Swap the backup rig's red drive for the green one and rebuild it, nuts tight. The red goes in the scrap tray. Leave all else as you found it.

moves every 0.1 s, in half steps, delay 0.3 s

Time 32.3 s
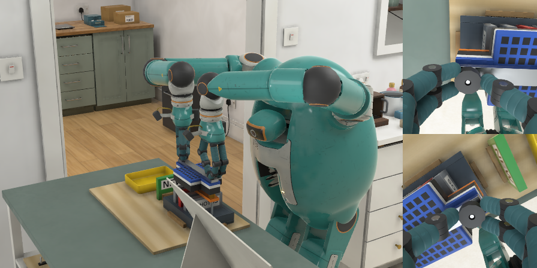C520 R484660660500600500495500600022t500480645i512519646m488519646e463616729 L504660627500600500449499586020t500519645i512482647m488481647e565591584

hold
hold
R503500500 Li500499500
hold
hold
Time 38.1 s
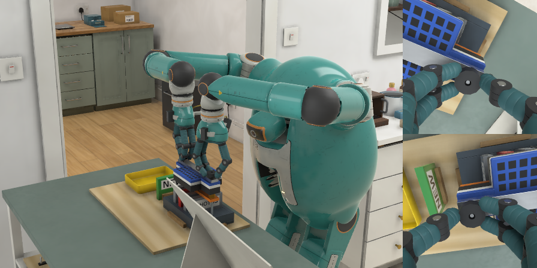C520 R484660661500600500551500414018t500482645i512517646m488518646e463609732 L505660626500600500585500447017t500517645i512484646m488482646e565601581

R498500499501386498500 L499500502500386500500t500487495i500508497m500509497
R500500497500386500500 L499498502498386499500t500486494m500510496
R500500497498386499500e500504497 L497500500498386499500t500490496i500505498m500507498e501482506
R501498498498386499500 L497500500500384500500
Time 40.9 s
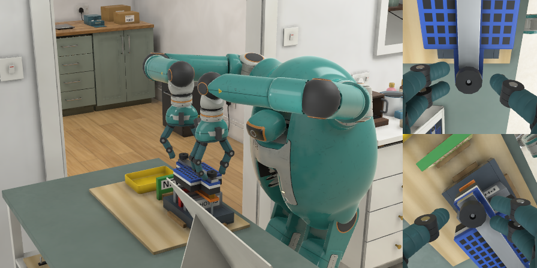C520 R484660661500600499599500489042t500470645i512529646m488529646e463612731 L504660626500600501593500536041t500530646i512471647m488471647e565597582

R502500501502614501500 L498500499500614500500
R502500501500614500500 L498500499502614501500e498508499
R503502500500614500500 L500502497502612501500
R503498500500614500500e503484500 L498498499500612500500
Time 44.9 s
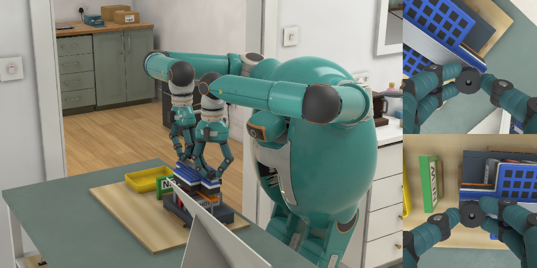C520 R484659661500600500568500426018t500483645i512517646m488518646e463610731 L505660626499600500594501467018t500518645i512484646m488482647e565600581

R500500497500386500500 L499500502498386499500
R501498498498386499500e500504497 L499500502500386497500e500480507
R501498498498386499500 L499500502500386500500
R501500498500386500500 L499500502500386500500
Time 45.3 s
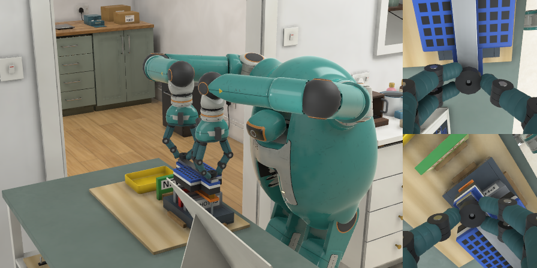C520 R484659660500600500600500503018t500483645i512517646m488518646e463612731 L504660626500600500587500550018t500519645i512484646m488483647e565597582

R501500498500386500500 L499500502498386499500
R500498500498386499500 L499500502500386497500
R500498500498392499500t500509497i500493498m500493498e500502500 L499500502500392500500t500493497i500505498m500506498e500482507
R500500500499420502500t500503499i500498499m500498499 L499500502500420500500t500498499i500502499m500502499
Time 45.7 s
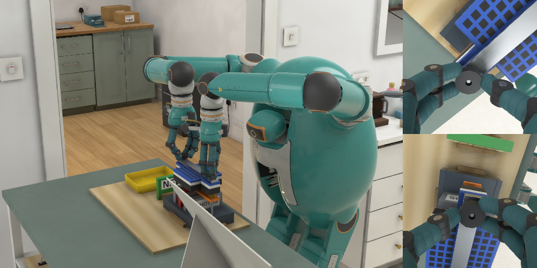C520 R484659660500600500563500578018t500483645i512517646m488518646e463614730 L504660626500600500519500598018t500519645i512484646m488483647e565594583

R500500500499452502500t500499500i500501500m500501500 L499500502500454500500t500501500i500499500m500499500
R500500500500478500500t500498500i500502500m500502500 L499500502500480500500t500502500i500498500m500498500
Rt500497500i500503500m500503500 L499500502500494500500t500504500i500497500m500497500
Rt500497500i500503500 Lt500504500i500497500m500497500
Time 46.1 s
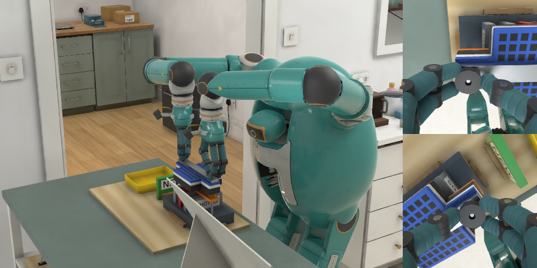C520 R484659660500600500500500600019t500482645i512518646m488519646e463615729 L504660626500600500453500588019t500519645i512483647m488482647e565591584

Rm500502500 Lt500502500i500497500
R500500500500508500500t500496500i500504500m500503500 L500500500500508500500t500503500i500494500m500496500
R499500502500548500500t500492500i500507500m500506500 L501500498500548500500t500507500i500492500m500493500
R499500502500590500500i500507500m500506500 L501500498500590500500i500493500
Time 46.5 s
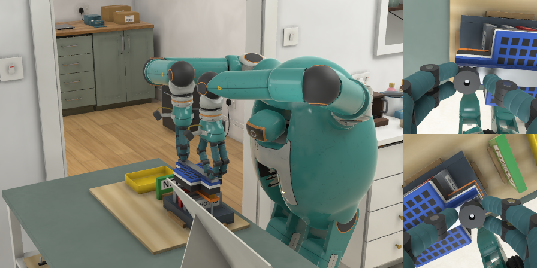C520 R484659660500600500494500600026t500479645i512521647m488522646e463615729 L504660627500600500448500586027t500523645i512480647m488478647e565590585

R499500502500610500500 L503500500502608501500e501512496
R499500502502614501500t500498500 L503500500502614501500
R499498502502614501500e500486503 L501498498502614501500
R500500500500614500500 L501502498502614501500
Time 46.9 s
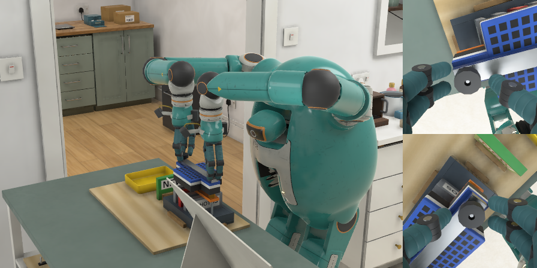C520 R484659660500600500538500592039t500471645i512528647m488527646e463615730 L504660627500600500491500600040t500529645i512472647m488472647e565592584

R498500499500614500500 L501500498502614501500e501510496
R499500502501614498500 L501500498500614500500
R500500503500614500500e501488506 L500498500500614503500
R500500503502614501500 L500500500502614501500
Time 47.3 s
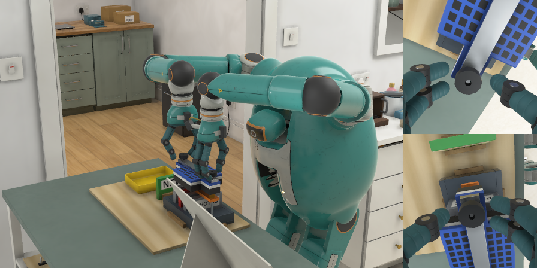C520 R484659660500600500595500531041t500470645i512529647m488529646e463613730 L504660626500600501570499572042t500530645i512471647m488471647e565596582

R502498501502614501500 L501500498500614500500
R502500501500614500500 L500502497500614500500e498512496
R500500500500614500500e499486504 L500500497502614501500
R502500501500614500500 L498498499502614501500
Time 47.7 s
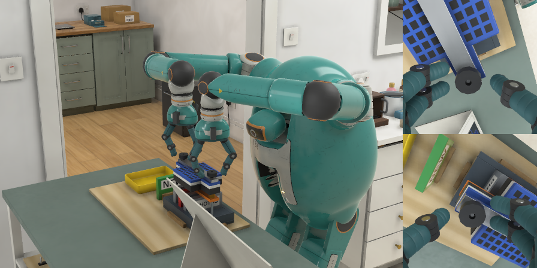C520 R484659661500600500586500448041t500470645i512529647m488529646e463610731 L505659626500600500600500494042t500530645i512471647m488471647e565598582

R503498500500614500500 L498498499502614501500
R503500500500614500500 L498502499500614500500e497510500
R500502500500614500500 L498502499500614500500
R502500501500614500500 L497500500502614501500
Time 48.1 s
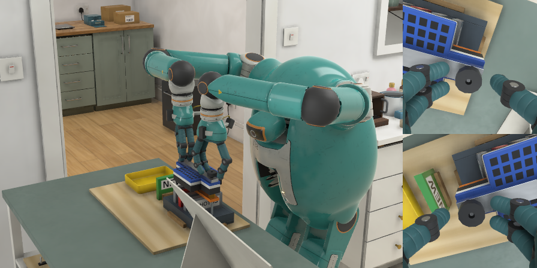C520 R484659661500600500517500401041t500470645i512529647m488529646e463608731 L504659626500600501561501421042t500530645i512471647m488471647e565601581

R503502500501612498500e501484498 L499502502502614501500
R501500498502612501500t500504500i500496500m500496500 L497500500500614503500t500497501i500505500m500505500e497506498
R501500498502614501500i500495500m500495500 L500500500500614500500t500496501m500506500
R501498498500614500500t500505500i500495500 L499498502500614500500t500495500i500505500
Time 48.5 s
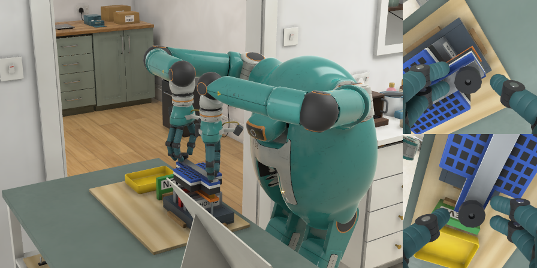C520 R485659661500600499436500423041t500470645i512529647m488529646e463606732 L504660626500600501480501402042t500530645i512471647m488471647e564604581

R500498497500614500500t500502500i500498500m500499500 L499500502502614501500t500497499m500503499
R500500497500614500500t500507499i500495499m500495499 L499500502502612501500t500492498i500506499m500506499e500508500
R500500497502614501500t500502500i500498500m500498500 L500500500502614501500t500499500i500501500m500501500
R498500499502608501500t500506498i500495499m500495499 L500500503500608500500t500498500i500504500m500503500
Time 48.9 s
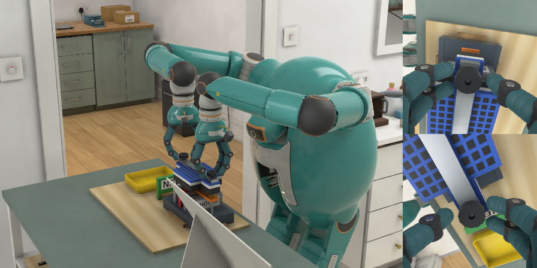C520 R485659661500600500400500498032t500475645i512524647m488524646e464603731 L504660626500600500412500452032t500526646i512476647m488476647e563607580

R500502500500580500500t500503501i500496501m500495501e503486502 L500502503500580500500t500497501i500504500m500504500
R500498500500546500500t500503501m500496501 L499500502502546501500i500505500m500505500
R500498500500520500500t500502501i500496500m500496500 L501500498499520502500t500496500i500505500m500501500
R500502500500506500500t500498500i500498500m500494500 L500500497499506502500i500500499m500499500
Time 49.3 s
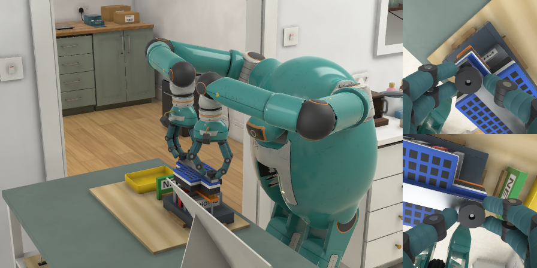C520 R485659660500600500424500565025t500479645i512521646m488521646e465600731 L504660626500600500403500522026t500522645i512479647m488479647e562609581

Rt500503499i500496499m500497499 L498500499t500495498i500504498m500504498
Rt500509497i500493498m500494498 Lt500490496i500507497m500509497
R501500498500492500500t500515494i500490496m500492496 L500500500500492500500
R501500498500452500500t500510496i500493497m500494497 L500498500500452500500i500507498e502488501
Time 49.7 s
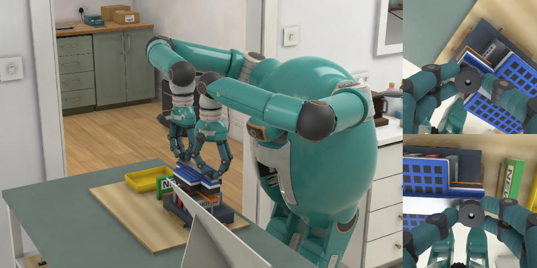C520 R485659660500600500440500580021t500480646i512518647m488517647e465598731 L504660627500600500410500543022t500520646i512481647m488480647e563610580

R500500500500408500500m500494498 L501498498500408500500
R500500503498388499500m500493498 L501498498498388499500
R500500503498384499500t500509497i500493498 L501500498500384497500
R499500502498384499500e497510500 L500500500500384500500e503484500
